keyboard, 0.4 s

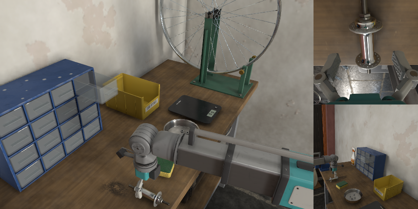R -36 659 546, 0 100 0, 51 0 86, 70. Camera 717, 0 54 84, 100 1 0

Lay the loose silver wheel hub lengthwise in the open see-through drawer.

> f36
